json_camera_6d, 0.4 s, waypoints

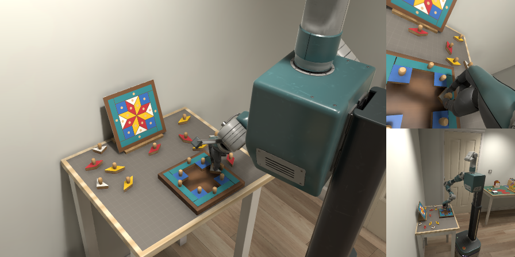R 69 116 1301, -3 80 59, -22 -58 78, 3, tips 15 34 124, 16 58 125, 7 45 65, -10 42 57, -22 41 52. Camera 923, 3 -80 -61
{"arm": {"position": [0.069, 0.116, 1.301], "rotation": [-0.975, 0.107, -0.194, -0.219, -0.585, 0.781], "gripper": 0.003, "thumb": [0.015, 0.034, 0.124], "index": [0.016, 0.058, 0.125], "middle": [0.007, 0.045, 0.065], "ring": [-0.010, 0.042, 0.057], "little": [-0.022, 0.041, 0.052]}}

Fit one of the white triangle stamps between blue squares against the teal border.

{"arm": {"position": [0.070, 0.121, 1.308], "rotation": [-0.975, 0.112, -0.194, -0.222, -0.588, 0.778], "gripper": 0.000, "thumb": [0.017, 0.041, 0.121], "index": [0.017, 0.051, 0.123], "middle": [0.007, 0.045, 0.065], "ring": [-0.010, 0.042, 0.057], "little": [-0.021, 0.040, 0.052]}}
